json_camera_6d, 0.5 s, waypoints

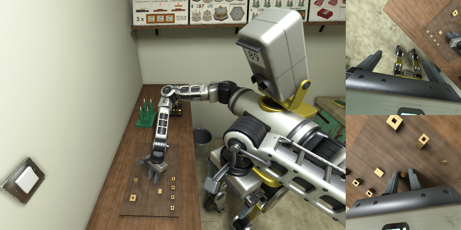R -103 332 848, -19 91 37, -76 -38 53, 28. L 140 205 434, 3 79 61, -47 -53 71, 110. Base. Camera 809, -3 -79 -61
{"right": {"position": [-0.103, 0.332, 0.848], "rotation": [-0.616, 0.178, -0.767, -0.763, -0.376, 0.525], "gripper": 0.028}, "left": {"position": [0.140, 0.205, 0.434], "rotation": [-0.883, 0.302, -0.358, -0.468, -0.527, 0.709], "gripper": 0.110}, "base": [0.000, 0.000, 0.000]}

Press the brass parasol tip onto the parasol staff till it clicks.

{"right": {"position": [-0.103, 0.337, 0.851], "rotation": [-0.616, 0.174, -0.768, -0.763, -0.372, 0.528], "gripper": 0.028}, "left": {"position": [0.140, 0.205, 0.434], "rotation": [-0.883, 0.302, -0.358, -0.468, -0.527, 0.710], "gripper": 0.110}, "base": [0.000, 0.000, 0.000]}
